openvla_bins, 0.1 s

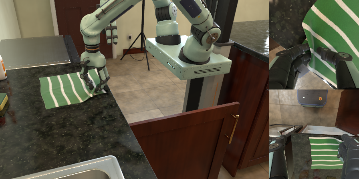R -138 -280 1205, -2 87 50, 34 48 -81, 152, tips 0 -92 177, 15 90 178, -15 90 178. L -185 -14 1087, -3 87 50, -94 -19 28, 14, tips 0 18 177, 15 -18 178, -15 -19 178. Camera 1466, 2 -87 -50

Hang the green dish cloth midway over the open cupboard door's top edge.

128 128 128 128 128 128 255 128 128 128 128 128 128 128 128 128 128 128 128 128 128 128 10 128 127 128 128 129 128 128 129 128
